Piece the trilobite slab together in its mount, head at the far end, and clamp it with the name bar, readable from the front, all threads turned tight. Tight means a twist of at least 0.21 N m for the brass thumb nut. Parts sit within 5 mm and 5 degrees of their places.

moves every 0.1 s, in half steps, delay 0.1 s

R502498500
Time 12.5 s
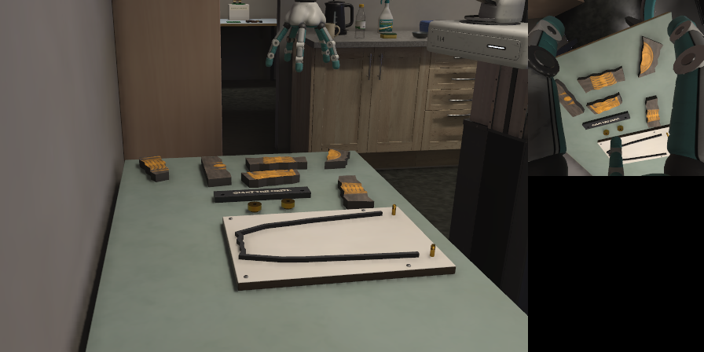C521 R525559624500600500543500410158t500410647i585472647m553573647r447573647l415472647e601428622

Ri502499499l498499499
Ri510497495l490497495
Ri519494489l481494489
Ri518494489l482494489
Ri516495489l484495489
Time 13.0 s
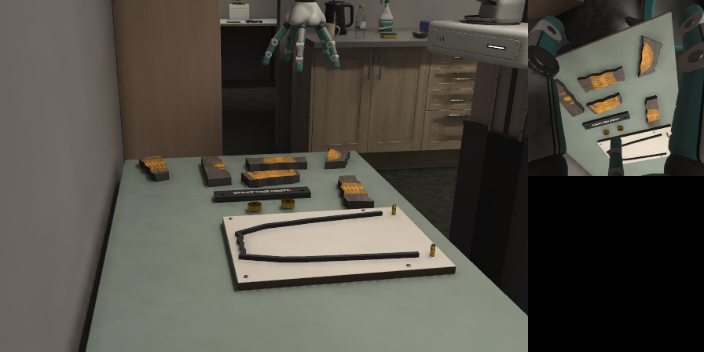C521 R525559624500600500543500410158t500410647i601467639m553573647r447573647l399467639e601428622

Ri512496491l488496491
Ri507498494l493498494
Ri504499496l496499496
hold
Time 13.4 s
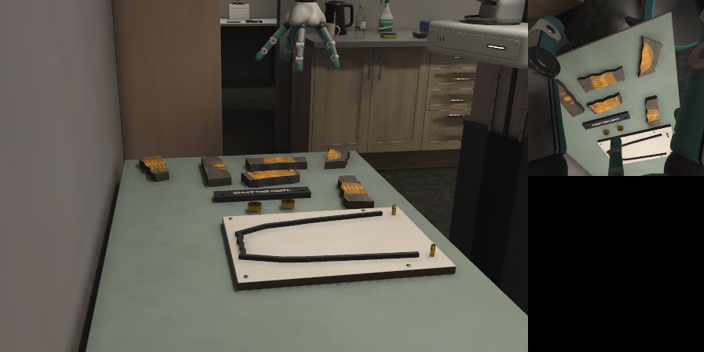C521 R525559624500600500543500410158t500410647i611464630m553573647r447573647l389464630e601428622

B502503498
B509510491
B518519483
B526529475
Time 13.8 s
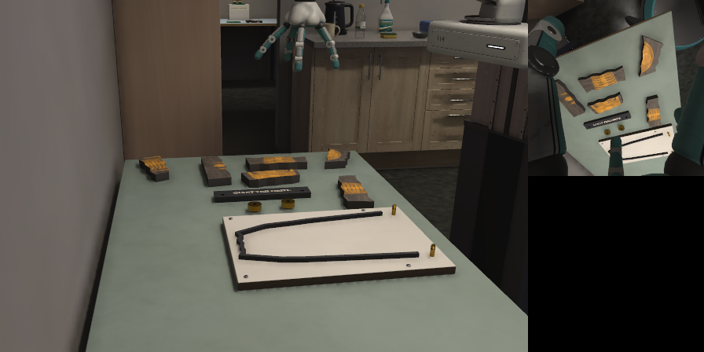C521 R524559623500600500541500409158t500410647i612464629m553573647r447573647l388464629e599428618

B533537469
B539542463
B543545460
B544546459
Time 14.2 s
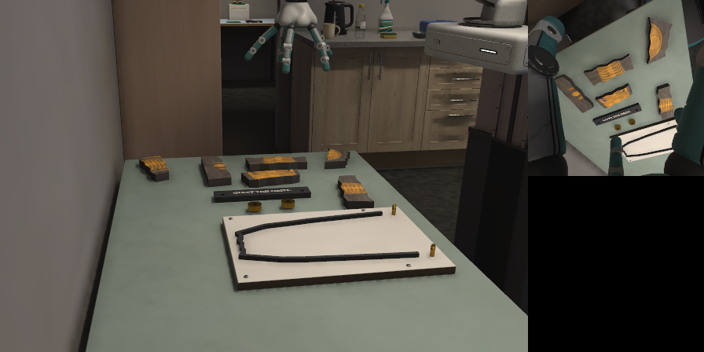C521 R517559614500600500531500405158t500410647i612464629m553573647r447573647l388464629e591428602

B543545460
B540542462
B535537466
B528530472
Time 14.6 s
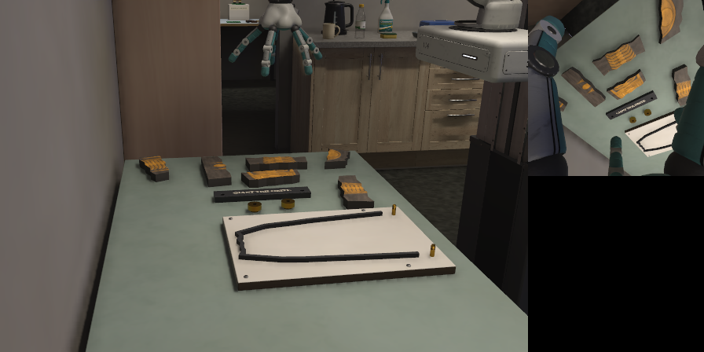C521 R507559605500600500520500402158t500410647i612464629m553573647r447573647l388464629e580428585

B520522480
B511513489
hold
hold
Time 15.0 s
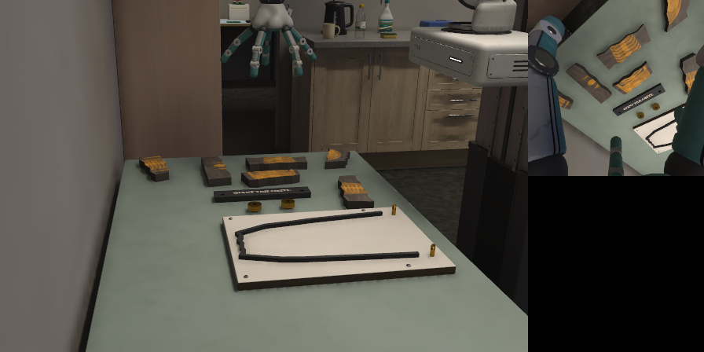C521 R504559603500600500516500401158t500410647i612464629m553573647r447573647l388464629e576428580

hold
R500500500
hold
hold
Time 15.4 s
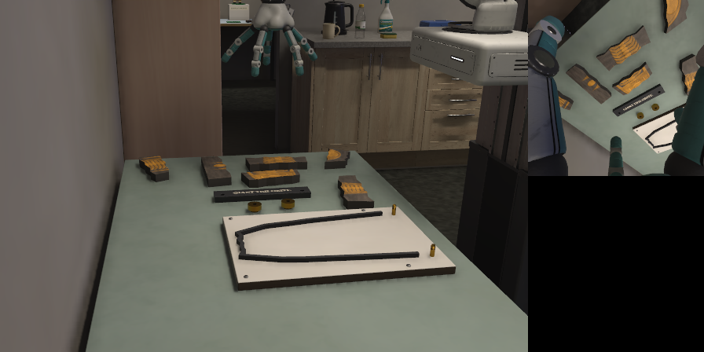C521 R504559603500600500516500401158t500410647i612464629m553573647r447573647l388464629e576428580

hold
hold
hold
R502506500e500508500
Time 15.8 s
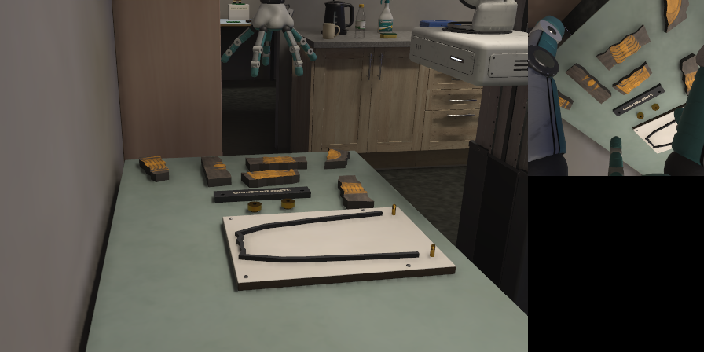C521 R504559603500600500516500401158t500410647i612464629m553573647r447573647l388464629e576428580

R502520500e500522500
R502536500e500536500
R502546500e496544501
R502552500e493546503
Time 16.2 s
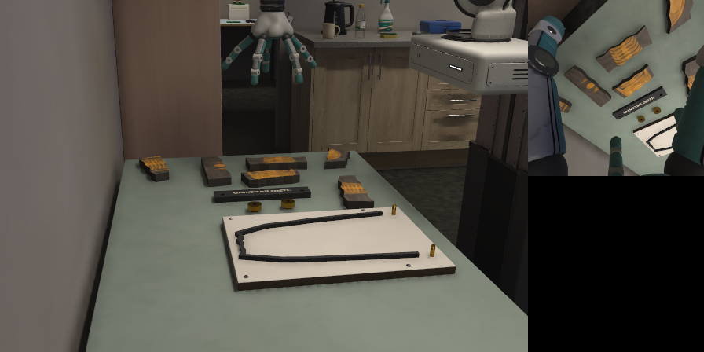C521 R504567603500600500516500401158t500410647i612464629m553573647r447573647l388464629e576435580

R502544500e498542502
R502538500e500540500
R504536501e502540500
R504540501e500542500
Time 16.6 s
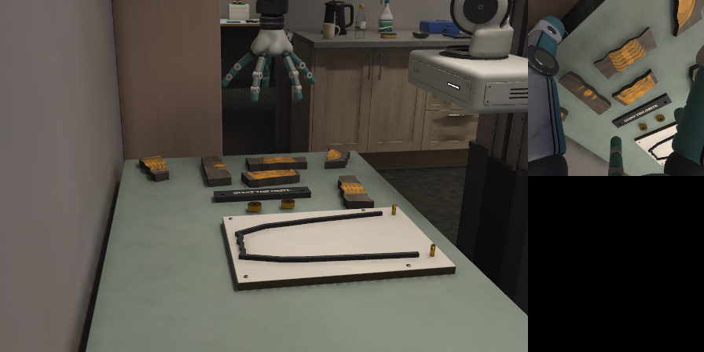C521 R504576603500600500516500401158t500410647i612464629m553573647r447573647l388464629e575444580

R502532500e504540499
R502518500e509530498
hold
R502498500
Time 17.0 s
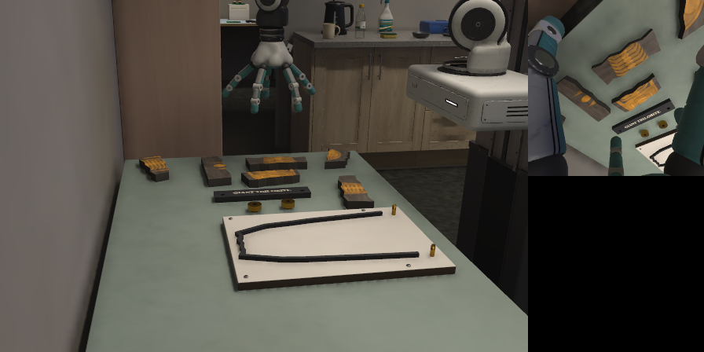C521 R504581603500600500516500401158t500410647i612464629m553573647r447573647l388464629e577450580

hold
hold
R502500500500502500500
R506500501500510500500t500504500m498497500r502497500
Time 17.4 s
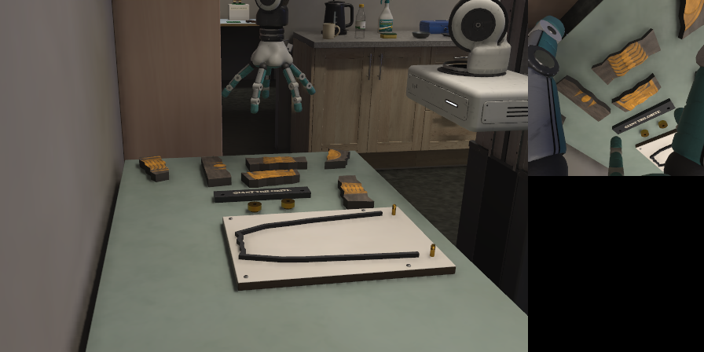C521 R504581603500600500515500401158t500410647i612464629m553573647r447573647l388464629e576450580

R510502502500522500500t500507500m496494500r504494500
R518508502500544500500t500510500m494492500r506492500
R524512503500566500500t500511500m494492500r506492500
R528516504500584502500t500509500m494491500r506491500
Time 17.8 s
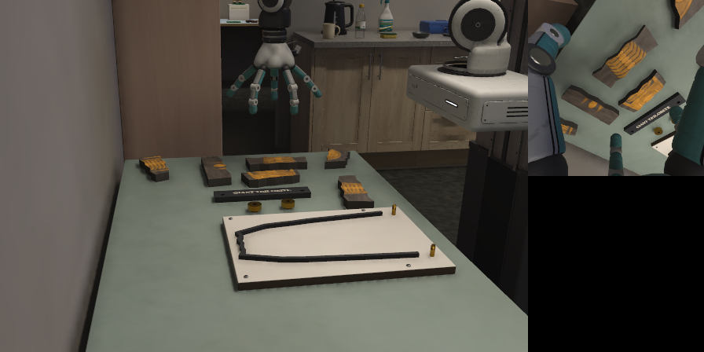C521 R507583604500600500484500401143t500421647i612464629m547564647r453564647l388464629e577450580

R532516505500594500500t500507500m494491500r506491500
R534518506500598500500t500505500m494491500r506491500
R534518506500598500500t500505500m493491500r507491500
R532518505500598500500t500506500m493491500r507491500
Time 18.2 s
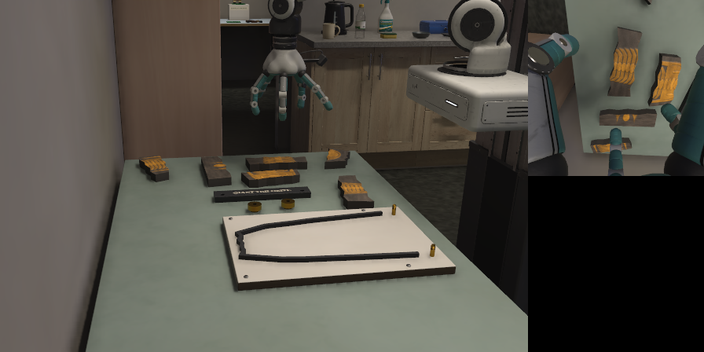C521 R514587605500600500423500436120t500429647i612464629m539554647r461554647l388464629e579449581

R532518505500598500500t500507500m493491500r507491500
R531518507500600500500t500508500m493491500r507491500
R534516506500600500500t500508500m493491500r507491500
R534518506500598500500t500508500m493491500r507491500
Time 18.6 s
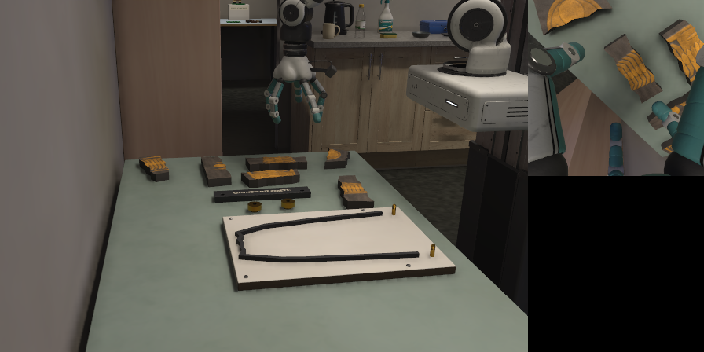C521 R520591606500600500400500505097t500438647i612464629m531543647r469543647l388464629e580449582

R532518505500598500500t500508500m497495500r504495500
R534518506500600500500t500509500m497495500r503495500
R532518505500600500500t500510500m498496500r502496500
R532518505500598500500t500510500
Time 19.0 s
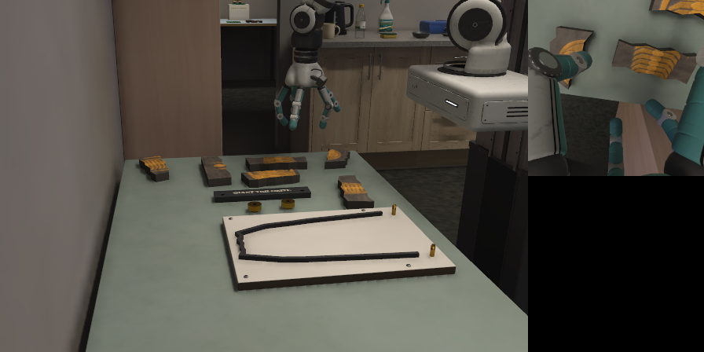C521 R527595607500600500429500571079t500449647i612464629m527537647r473537647l388464629e580449583

R532518505500598500500t500504499m497496499r503496499
R534518506500600500500t500512497i499500502m493490497r507490497l501500502
R534518506500600500500t500503500i501500500m499500500r501500500l499500500
R532518505500598500500m501502500r499502500
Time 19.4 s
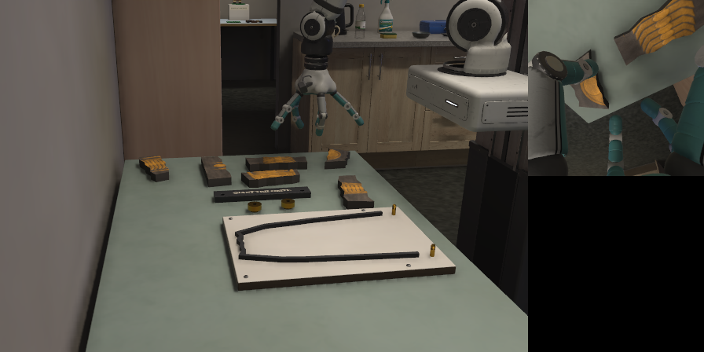C521 R534599608500600500496500600061t500459645i613463629m522530645r478530645l387463629e580449585

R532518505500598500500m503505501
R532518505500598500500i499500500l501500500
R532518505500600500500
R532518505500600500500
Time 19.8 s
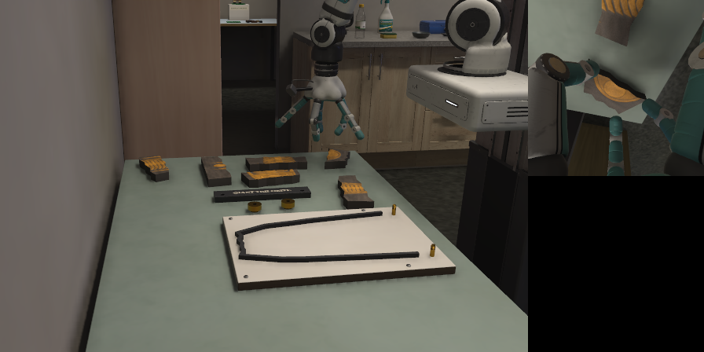C521 R540603609500600500564500577070t500457647i612464630m525535646r475534646l388464630e580450587

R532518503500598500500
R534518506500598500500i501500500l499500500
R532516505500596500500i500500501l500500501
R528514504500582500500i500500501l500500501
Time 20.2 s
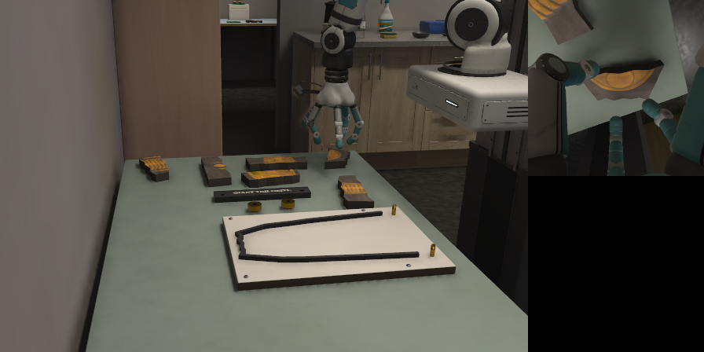C521 R547607610500600499599500515070t500457647i614463628m525535646r475535646l386463628e580451590

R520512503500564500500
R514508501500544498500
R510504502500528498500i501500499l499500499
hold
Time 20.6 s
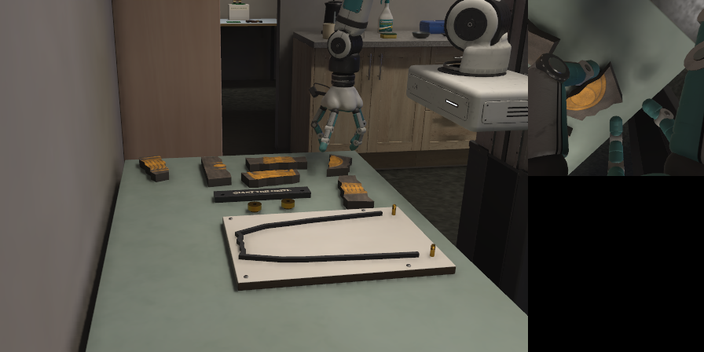C521 R550609610500600500598500478070t500457647i612464630m525535646r475535646l388464630e579451591

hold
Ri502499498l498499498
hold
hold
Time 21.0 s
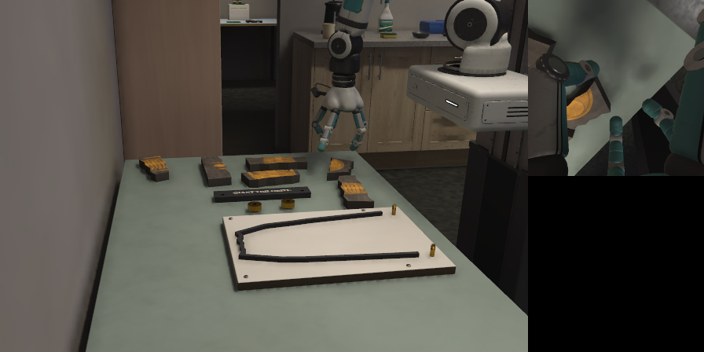C521 R550609610500600500597499477070t500457647i612464630m525535646r475535646l388464630e579451591

R500496500i500500499l500500499
R500492500
R500490500
R502490498
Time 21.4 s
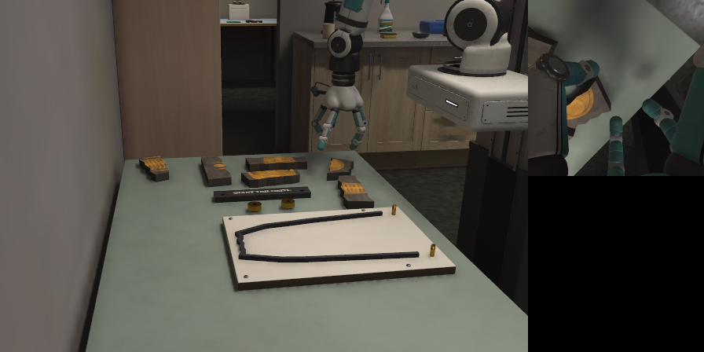C521 R550608610500600500597500478070t500457647i612464629m525535646r475535646l388464629e580451590

R502490498i500500501l500500501
R502492500
Ri500500501l500500501
hold
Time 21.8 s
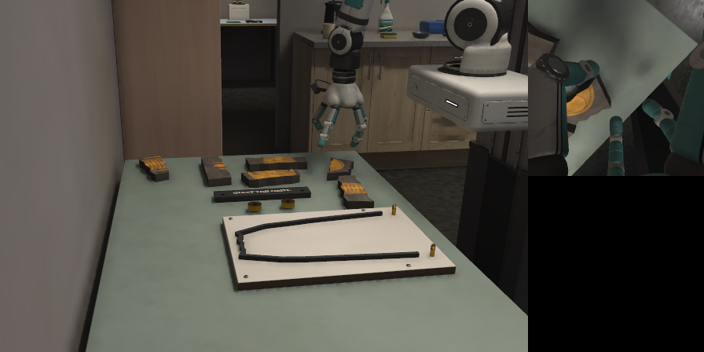C521 R550607610500600500597499478070t500457647i613463629m525535646r475535646l387463629e582450590

R500500500502502502500
Ri501500499l499500499
R500498500500500500500
hold
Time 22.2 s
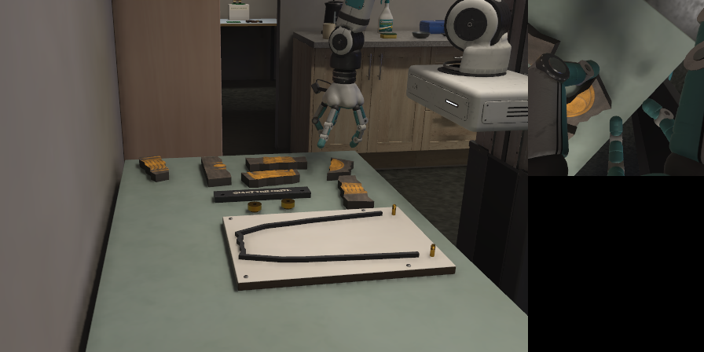C521 R550607610500600500597500477070t500457647i612464630m525535646r475535646l388464630e582450589

Ri502499498
Rl498499498 B500501500
B498509500
Ri500500499 B496522500
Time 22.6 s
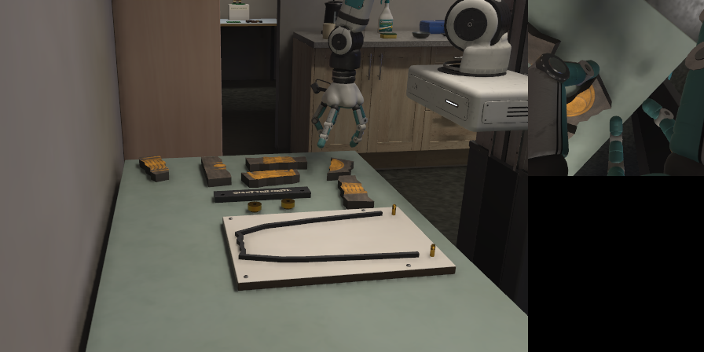C521 R550607610500600500597500477070t500457647i613463629m525535646r475535646l388464630e582450588

B494535500
B493542500
B493541500
Ri500500501 B494532500
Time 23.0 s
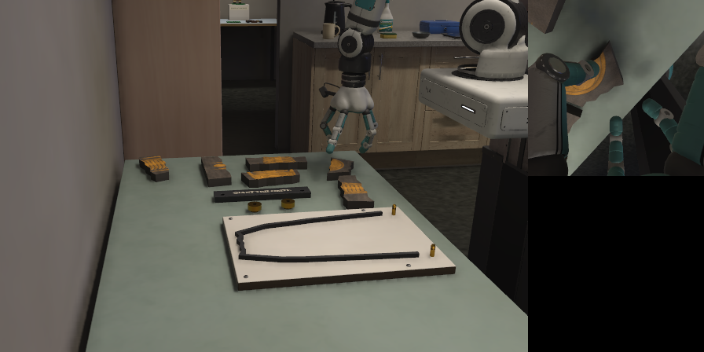C521 R556607593500600500597500477070t500457647i612464629m525535646r475535646l387463629e587450573

B497516500
Ri500500501
hold
hold
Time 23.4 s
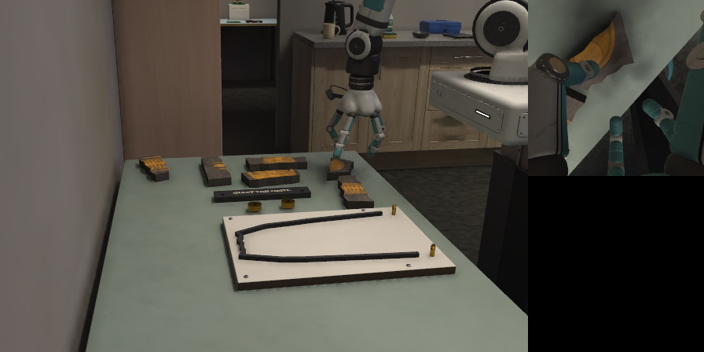C521 R557607590500600500597500477070t500457647i612464630m525535646r475535646l387463629e589450569

Ri501500499
hold
hold
Ri502499498
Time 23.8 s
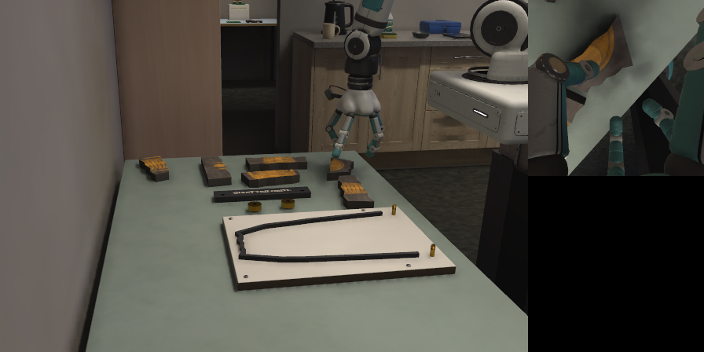C521 R557607590500600500597500477070t500457647i611464631m525535646r475535646l387463629e589450569

hold
hold
R484502498t500503500i500500499m499498500r501499500
R466506496t500503499l501500501
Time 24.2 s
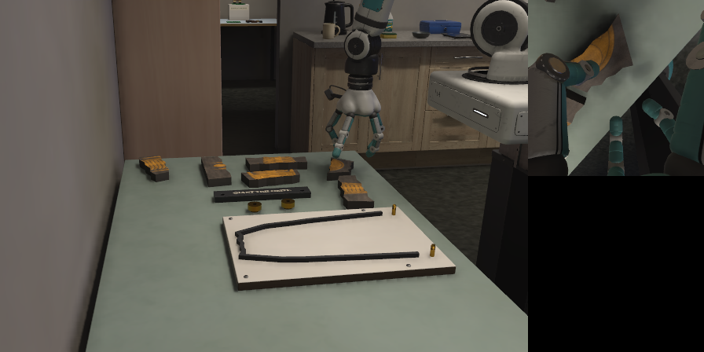C521 R556607590500600500597500477069t500457647i613463629m525535646r475535646l387463629e588450569

R462512495t500509497i498501502m496494498r504494498l503501502
R468514497500502500500t500501500i502499498m499499500r501499500l501500500
R482508498t500505499i502499498m498497499r502497499l501500500
Rt500496501i504499496m501502501r499501501l498499498
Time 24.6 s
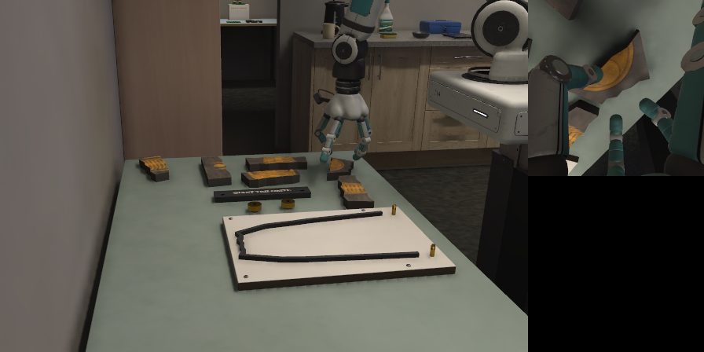C521 R549610589500600500597500476061t500462646i610464632m523531646r477532646l389464630e583453570

Rt500497501m501501501r499501501
hold
R502500500i504499496
Ri503499497
R502508500
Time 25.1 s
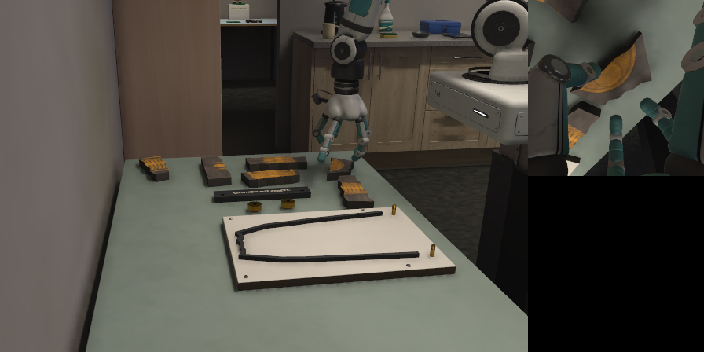C521 R549610589500600500597500476065t500460647i610464631m524532647r476533646l387463629e583453570

R502522502i503499497
R502534502
R502536502
R502530500t500504500i502499498m498497500r502497500
